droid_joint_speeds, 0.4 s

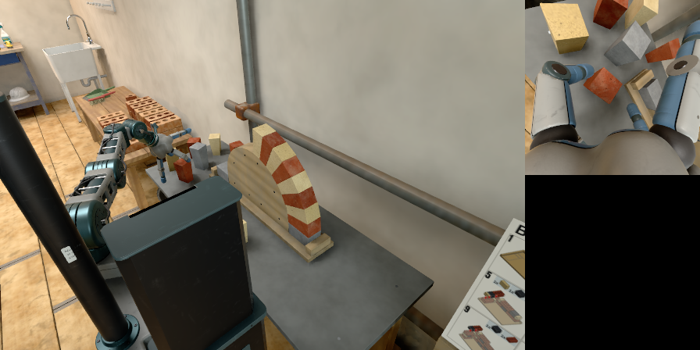R joints -61 88 88 4 44 50 92, 637 -301 136, 18 -60 -78, -96 -30 0, 88, tips 0 -53 157, 124 0 138, 0 53 157, -124 0 138. Torso joints 592. Base. Camera -572 113 821, 68 -48 -56, -62 -79 -7

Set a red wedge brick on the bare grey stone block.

[0.04, -0.06, 0.01, 0.02, -0.01, -0.02, 0.03, 0.45, 0.000, 0.000, 0.000, 0.000, 0.000, 0.000, 0.000, 0.000, 0.000, 0.000, 0.000, 0.000, 0.000, 0.000, 0.000, 0.000]
